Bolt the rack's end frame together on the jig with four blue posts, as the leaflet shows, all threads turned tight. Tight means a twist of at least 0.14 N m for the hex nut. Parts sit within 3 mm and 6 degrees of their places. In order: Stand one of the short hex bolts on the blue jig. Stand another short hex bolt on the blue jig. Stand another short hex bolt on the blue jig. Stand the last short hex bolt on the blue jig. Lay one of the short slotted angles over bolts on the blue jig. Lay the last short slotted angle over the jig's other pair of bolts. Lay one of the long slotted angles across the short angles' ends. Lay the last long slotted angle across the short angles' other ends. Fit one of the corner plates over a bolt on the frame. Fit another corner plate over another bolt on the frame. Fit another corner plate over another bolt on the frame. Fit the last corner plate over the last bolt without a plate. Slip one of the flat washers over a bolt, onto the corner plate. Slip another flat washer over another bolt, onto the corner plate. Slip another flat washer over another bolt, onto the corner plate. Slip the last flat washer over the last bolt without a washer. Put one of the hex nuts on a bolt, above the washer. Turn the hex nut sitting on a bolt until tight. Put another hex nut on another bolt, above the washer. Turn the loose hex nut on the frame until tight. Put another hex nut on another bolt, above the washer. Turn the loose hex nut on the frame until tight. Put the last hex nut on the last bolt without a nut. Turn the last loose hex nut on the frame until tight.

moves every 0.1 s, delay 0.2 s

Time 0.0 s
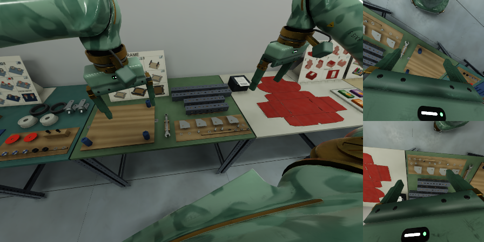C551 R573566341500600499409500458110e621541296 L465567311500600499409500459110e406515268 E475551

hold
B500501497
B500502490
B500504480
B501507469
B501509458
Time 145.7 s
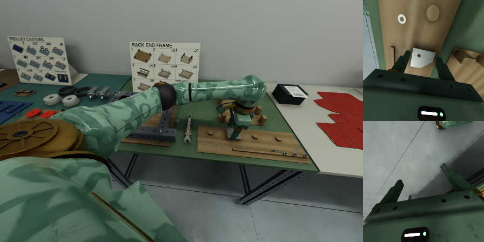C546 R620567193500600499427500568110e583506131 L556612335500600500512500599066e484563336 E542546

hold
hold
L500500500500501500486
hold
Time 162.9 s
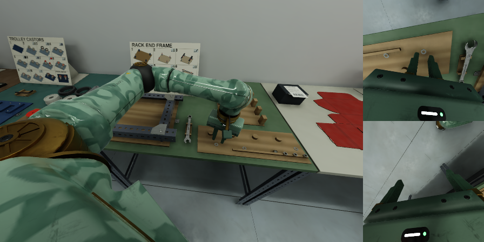C546 R620567193500600499427500568110e583506131 L537608322500600500413500549024e468550344 E542546

L499517500
L499516500
L499513500
L500509500
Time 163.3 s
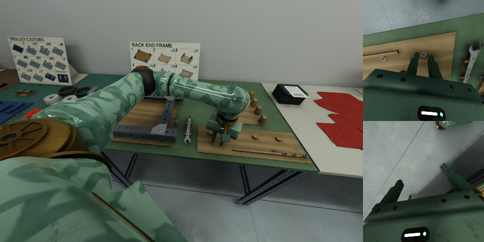C546 R620567193500600499427500568110e583506131 L537613322500600500413500549024e468553344 E542546

L500504500
L500501500
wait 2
L499501500500500500497
hold
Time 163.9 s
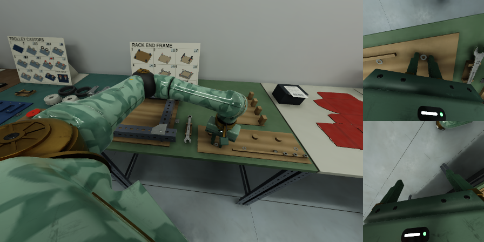C546 R620567193500600499427500568110e583506131 L537616322500600500413500549024e468555344 E542546

L499501500500500500497
hold
L500501500500500500497
hold
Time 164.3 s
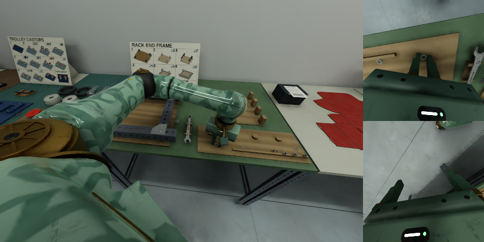C546 R620567193500600499427500568110e583506131 L537616322500600500413500549018e468555344 E542546

L500501499500500500497
hold
hold
hold
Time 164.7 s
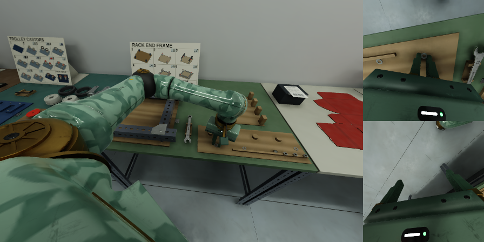C546 R620567193500600499427500568110e583506131 L537616322500600500413500549014e468555344 E542546

L499490500
L499478500
L500463500
L499453500e500473503
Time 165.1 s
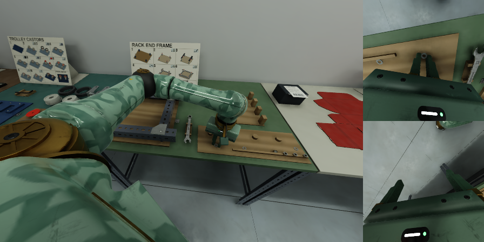C546 R620567193500600499427500568110e583506131 L537615322500600500413500549014e468555344 E542546

L491449505e492471503
L481453511
L467467519
L457484525
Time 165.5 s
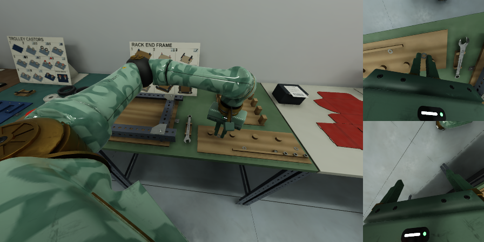C546 R619567193500600499427500568110e583505131 L536597323500600500413500549014e466544345 E542546

L451495530
L450498531
L450499530
L450500530
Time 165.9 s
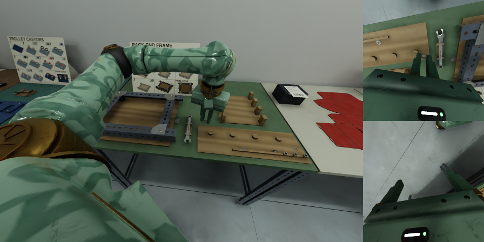C546 R620567193500600499427500568110e583506131 L520588332501600500413500549014e449539346 E542546

L450501530
L449500531
L449500530
L450500530
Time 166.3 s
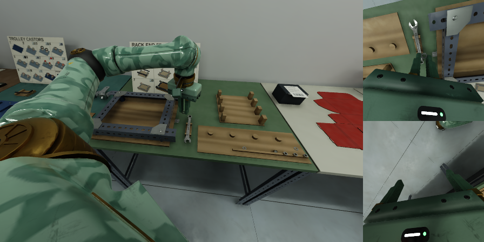C546 R620567193500600499427500568110e583506131 L500588345501600500413501549014e427541342 E542546

L450500530
L450500530
L451500530
L451499530
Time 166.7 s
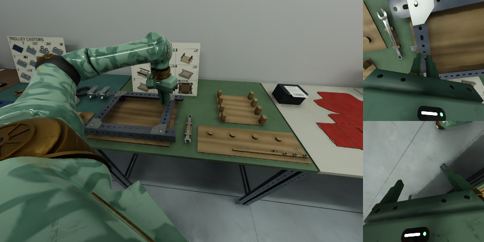C546 R620567193500600499427500568110e583506131 L479588358501600500413501549014e411542334 E542546

L451499529
L450500530
L451500530
L451500530
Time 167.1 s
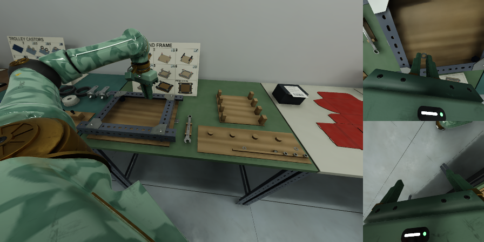C546 R620567193500600499427500568110e583506131 L459588371501600499413501549014e401542327 E542546

L451499530
L451499530
L451500530
L451500530
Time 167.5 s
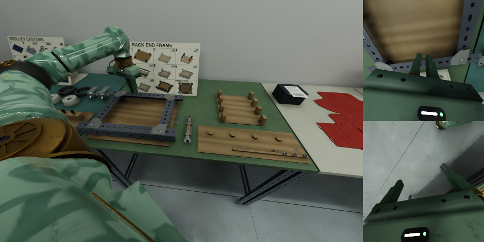C546 R620567193500600499427500568110e583506131 L439588384501600499413501549014e398542324 E542546

L454500528
L459502526
L472507518
L485512510501500502500
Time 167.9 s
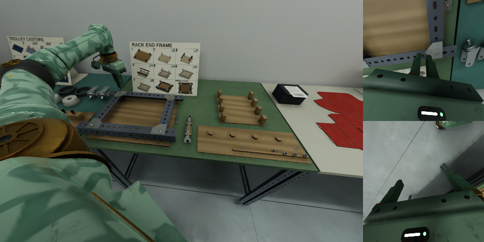C546 R620567193500600499427500568110e583506131 L419588396501600499413501549014e400542326 E542546

L495509504
hold
hold
hold
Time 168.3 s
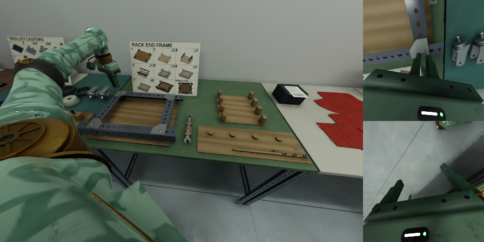C546 R620567193500600499427500568110e583505131 L411592401500600500413500549014e404543329 E542546

hold
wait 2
L501506503
L503512505
L503515505
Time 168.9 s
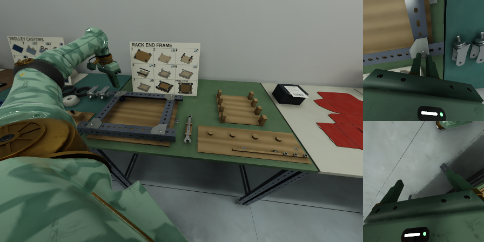C546 R620567193500600499427500568110e583505131 L411592401499600500413499549014e403543329 E542546

L501514502
L500512500
L500509500
L500507500
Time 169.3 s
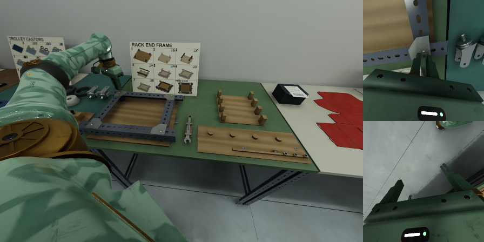C546 R620567193500600499427500568110e583505131 L412598403499600500413500549014e405544331 E542546

L500506500
hold
hold
L500500500500500500510
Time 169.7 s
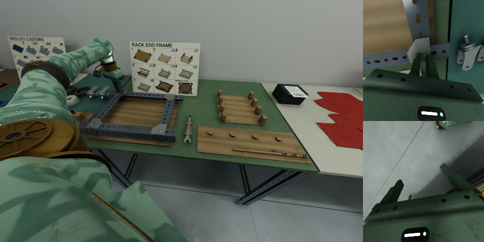C546 R620567193500600499427500568110e583505131 L412601403499600500413499549014e405544331 E542546

hold
hold
hold
L500499500
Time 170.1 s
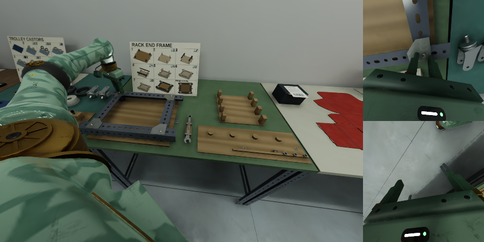C546 R620567193500600499427500568110e583505131 L412601403499600500413500549024e406545331 E542546

L501490499
L504480497
L516473490500498500500
L531473483500497499500
L542482477500497500500
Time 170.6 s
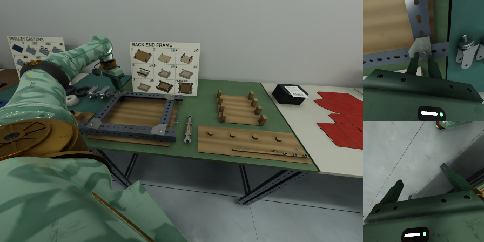C546 R620567193500600499427500568110e583505131 L413597403499600500413499549024e405544330 E542546

L549492474500497500500
L551499472499496499500
L552500472499496499500
L553500471499496499500
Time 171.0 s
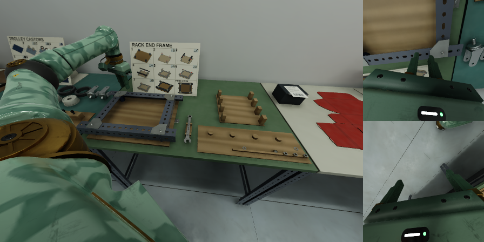C546 R620567193500600499427501568110e583505131 L428590394499600501411499546024e401542327 E542546

L553500471499496499500
L553500472499496499500
L553500472499497499500e515499512
L553500471499497499500e517498514
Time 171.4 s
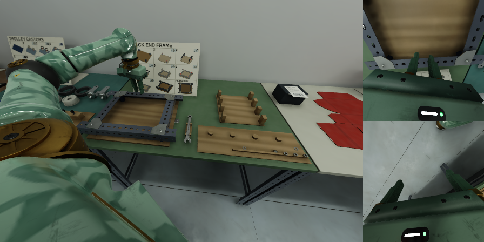C546 R620567193500600499427501568110e583505131 L450590382499600501408499540024e402543328 E542546

L552499471499496499500e521498515
L552500472499496500500
L552500472500496500500
L552500471500497499500
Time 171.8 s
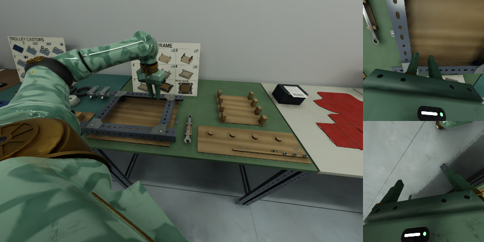C546 R620567193500600499427500568110e583506132 L471589371500600500406500535024e409542333 E542546

L552499472499497499500
L552499472499496499500
L552499472500496499500
L551499472500496499500
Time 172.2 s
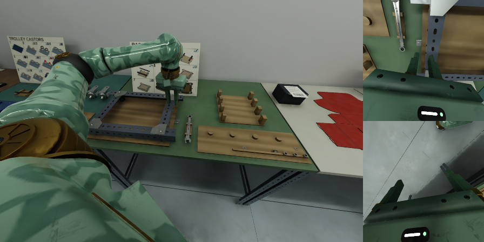C546 R620567193500600499427501568110e583505131 L493590359499600500405499530024e423542341 E542546

L552499472500497499500
L552499472500497499500
L551500472500496499500
L551500472500496499500
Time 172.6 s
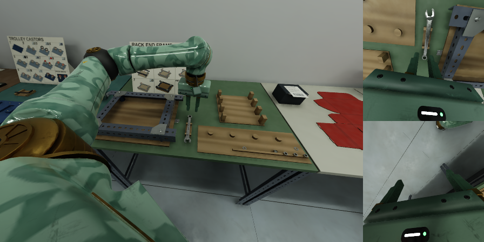C546 R620567193500600499427501568110e583505131 L514589347500600500403500525024e442540345 E542546

L551499472500496499500
L551499472500496499500
L551499473500497499500
L551499473500497499500
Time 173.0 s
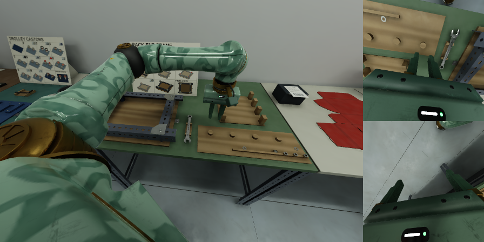C546 R620567193500600499427501568110e583505131 L536589335500600500402499519024e464538345 E542546

L550501473500496499500
L543510477500497499500
L533520483500498499500
L519529491
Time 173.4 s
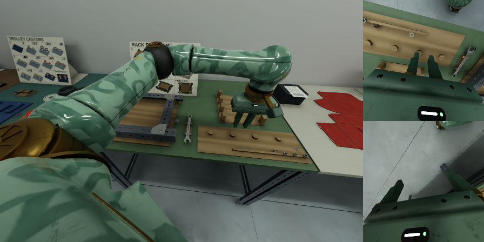C546 R620567193500600499427501568110e583505131 L557590323499600500401499514024e486536338 E542546

L507533498
L501530501
L500523501e499519500
L499513500
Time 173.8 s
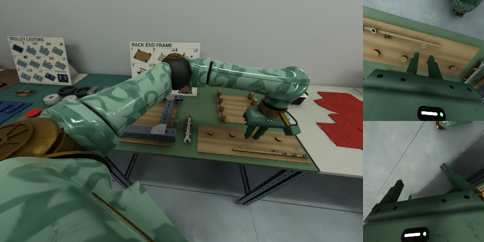C546 R619567193500600499427500568110e583505131 L566600318499600500401499512024e495542333 E542546

hold
hold
hold
hold
